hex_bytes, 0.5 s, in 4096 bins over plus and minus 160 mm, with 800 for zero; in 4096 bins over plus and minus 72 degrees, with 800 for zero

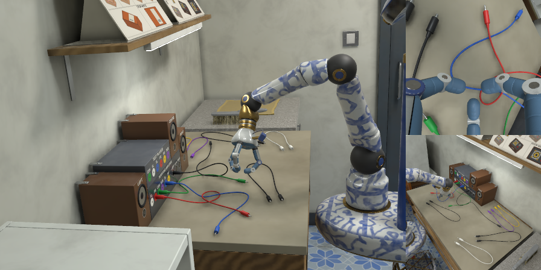R 74 608 1468, -24 82 -51, -96 -27 3, 24, tips 0 -20 132, 17 10 132, -17 10 133. Base. Camera 687, -3 30 95, 100 8 0

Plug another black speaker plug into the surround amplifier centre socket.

9604B59009928AD539D4A800800800800800800800800800800800800
